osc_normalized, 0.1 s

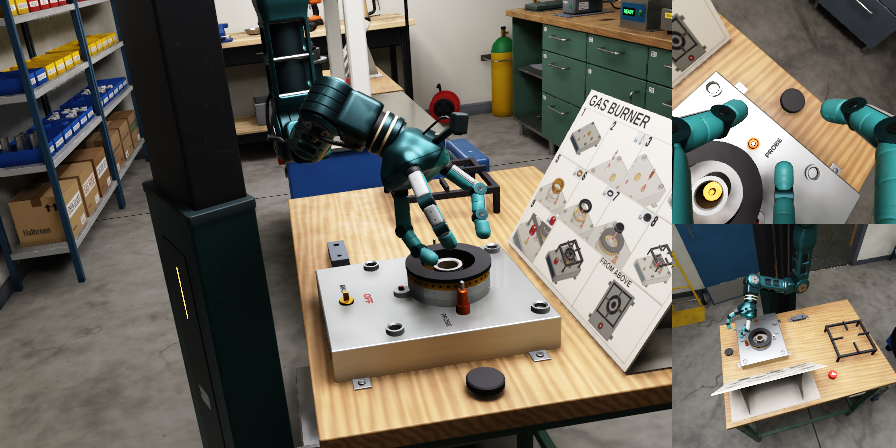R 76 -403 168, 0 -64 -77, -98 16 -13, 69, tips 0 -43 153, 38 22 153, -37 21 153. Base. Camera -432 -1013 523, 45 81 -37, 85 -52 -11

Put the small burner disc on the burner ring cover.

[-0.021, -0.062, -0.060, 0.098, 0.010, 0.021, 0.18, 0.000, 0.028, -0.006, -0.040, -0.020, -0.006, 0.039, -0.023, -0.006, 0.000, 0.000, 0.000]
